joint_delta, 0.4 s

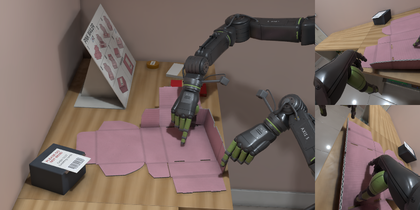R joints 82 32 -95 86 93 -44 -14, 532 -41 22, 0 1 -100, 42 91 1, 70, tips 15 -12 123, 15 101 125, 6 43 74, -10 40 66, -21 39 60. L joints 44 45 -63 139 12 -105 101, 417 161 52, 26 -15 -95, -85 -50 -15, 58, tips 15 3 124, 15 -96 126, 6 -44 74, -10 -40 66, -21 -39 59. Torso joints 350. Base. Camera 748 1318 872, -7 -87 -48, -100 7 3

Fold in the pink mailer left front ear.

Rt500501500i500504498m500500500r500500500l500500500 L412421436501319440656501t500500500i501499499m500500500r500500500l500500501 B500500500
